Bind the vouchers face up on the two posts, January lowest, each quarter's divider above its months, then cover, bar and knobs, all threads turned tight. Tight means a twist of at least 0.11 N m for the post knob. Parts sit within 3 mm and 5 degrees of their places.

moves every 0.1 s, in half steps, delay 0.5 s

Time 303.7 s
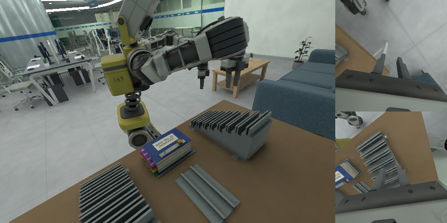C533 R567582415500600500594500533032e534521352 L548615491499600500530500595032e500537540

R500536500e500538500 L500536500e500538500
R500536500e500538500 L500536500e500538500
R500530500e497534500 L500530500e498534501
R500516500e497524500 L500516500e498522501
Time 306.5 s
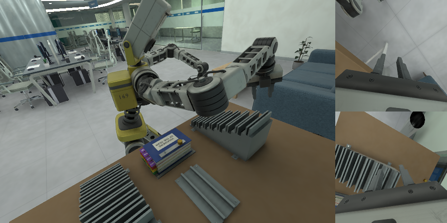C533 R593583386531593520591476466044e519548333 L548633491499600500530500595032e500555540

R559496426516532487500
R557496428513532487500
R557498428513532487500
R559498426516532487500
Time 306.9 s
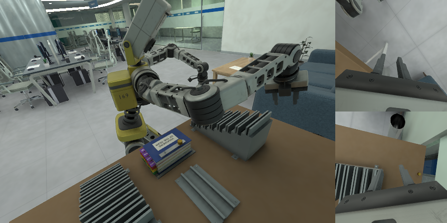C533 R606583369545587520577474442044e517551330 L548633491499600500530500595032e500555540

R558498425516532487500
R556500426513532487500e524494520
R554506430513532487500e527494524
R549522437513532487500
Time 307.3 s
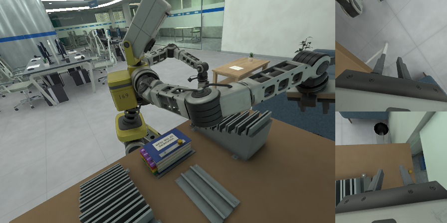C533 R619582353557580517559475423044e518552331 L548633491499600500530500595032e500555540

R541542446516532487500
R531564462516532487500
R521586475513530487500
R510600484511528488500
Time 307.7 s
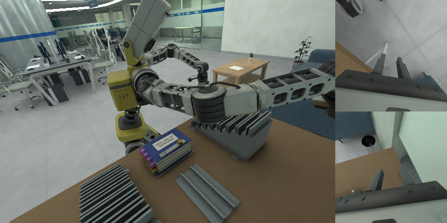C533 R631582337567573511536480409044e524551336 L548633491499600500530500595032e500555540

R504604492511524491500
R502598499509522492500
R500586500509518492500
R500568500508514494500e509528508 Le500500500
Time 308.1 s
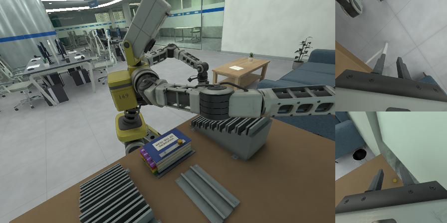C533 R640593326575566501511489401044e527557338 L548633491499600500530500595032e500555540

R500548497505512496500e508522509
R500528500
R500510500502502499500
hold
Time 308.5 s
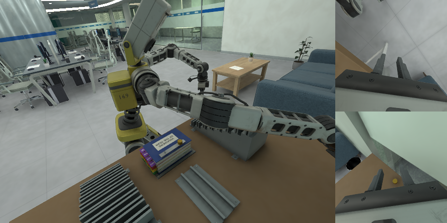C533 R641615325579561492493496400044e528563339 L548633491499600500530500595032e500555540

hold
hold
hold
hold
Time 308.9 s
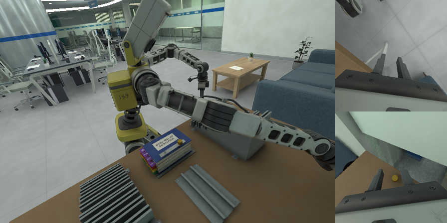C533 R640625324580559489486500401044e530567340 L548633491499600500530500595032e500555540

hold
R496518498498500501496 L494488505500498500500
R492538496498500501494 L485476510500494500500
R493546498 L475458517500488500500
R496542498 L468444524500484500500
R499526498 L459430528500482500500
R500510500500500500462 L454420532500480500500
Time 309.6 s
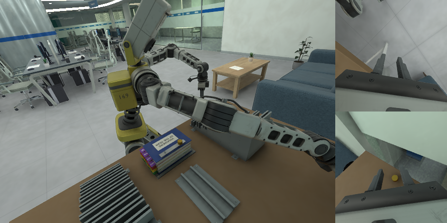C533 R640625324580559489486500401044e530567340 L547632491499600500530500595032e499555540

L451414535500478500500e442456537
L451416535500478503500e441454529
L457426530500480503500
L463438525500482500500
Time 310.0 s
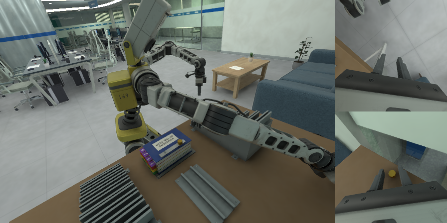C533 R639634323580559488486500401038e531572341 L541622495500600500521500598032e492548547

R500496500 L474454519500488500500
R500492500 L482470512501492502500
R501484502500498500500 L491486508
R501470502500492500500
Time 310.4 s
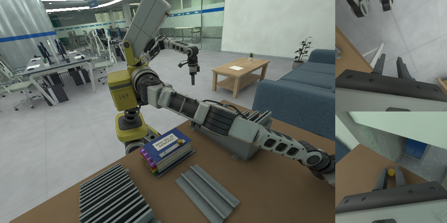C533 R639635324580559488486500401021e531572341 L531604502500600499505501600032e479539554

R500448503500488500500
R500430503500484500500
R501412504500478500500
R499400506500476500500
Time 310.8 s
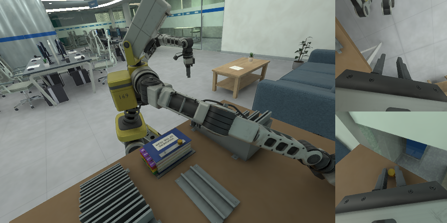C533 R639634324580559488486500401021e530571341 L525595506500600500496500600032e474536557

R499394506500474500500
R498394510500474500500
R488398520500470500500
R476406530500468500500
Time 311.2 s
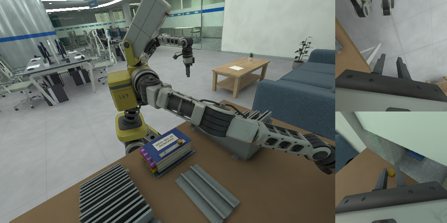C533 R639621324581559497496499400021e526568336 L525595506500600500496500600032e474536556

R458426547502466499500
R444450564500464500500
R431474574500464500500
R426492580500466500500
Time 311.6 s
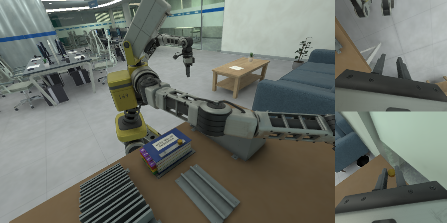C533 R639598326580559513516500401021e524563335 L525595506499600500496500600032e474536556

R423500583501466502500
R422502584501466502500
R422504584501466502500
R422504584501466502500
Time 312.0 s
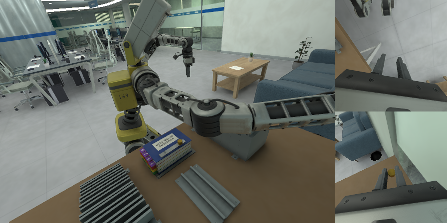C533 R629583338574559533541499409021e516561328 L525595506499600500496500600032e474536556

R422504584501466502500
R420502583500468500500
R420502583501468502500
R420504583501466502500e482510494
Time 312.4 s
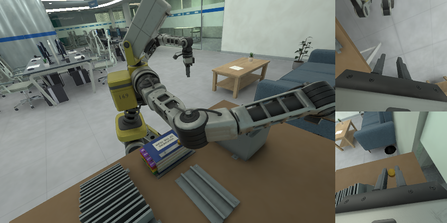C533 R612582355563559550563499422021e505564323 L525595506499600500496500600032e474536556

R420504583501466502500e487510497 Le500504500
R420502583501468502500e489504499
R419500581500468500500e494500499
R418502580500466500500e501500502
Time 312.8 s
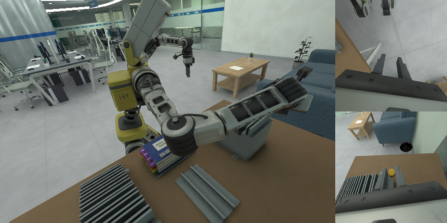C533 R594582373549559564580499440021e498565320 L525595506499600500496500600032e474536556

R419500578501466502500e507498502
R421500580501468502500e512496506
R419500578500468500500e521496506
R421502577500468500500
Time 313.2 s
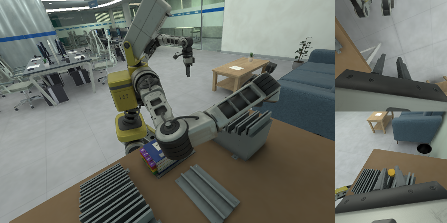C533 R577583391531559574592499462021e496566320 L525594506500600500496500600032e474537556

R424516572500466500500
R432534563501466502500
R453554541501472502500
R477564519500478500500
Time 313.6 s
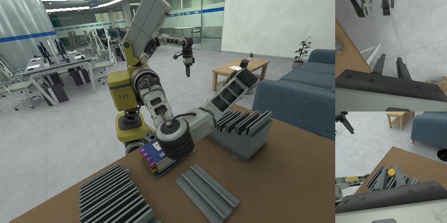C533 R559583409512559580599499486021e498566320 L525595506500600500496500600032e474537556

R492556506500486500500
R498538501500492500500
R499518498
hold
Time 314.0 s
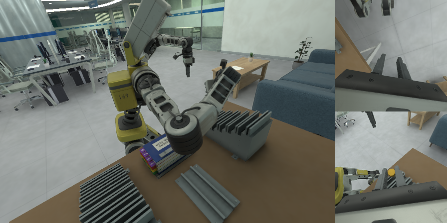C533 R543588424491559580599500511021e505564323 L525595506499600500496500600032e474537556

hold
hold
B500500498
B500500491
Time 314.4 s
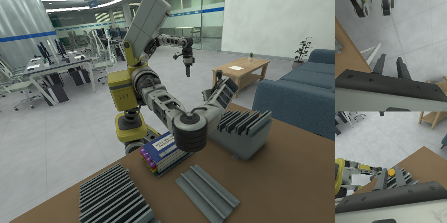C533 R541599425484559579598500520021e507565324 L525595506500600500496500600032e474537556

B500500482
R502500499 B500500473
L500500497 B500500464
B500500456
R499500498 B500500448
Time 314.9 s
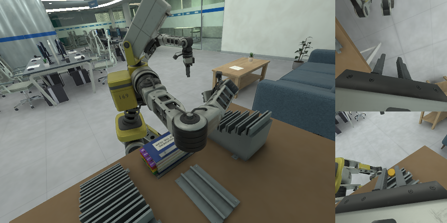C533 R541599425484559579598500520021e505565323 L526595506500600500497500600032e475537556

B500500441
L502500499 B500500435
B500500430
B500500426
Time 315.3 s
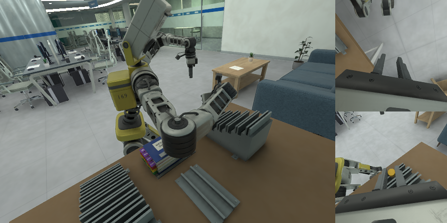C533 R539599416492559580599500511021e493565317 L532595498499600500506500600032e487537552

B500500423
B500500421
B500500420
R499500498 B500500420
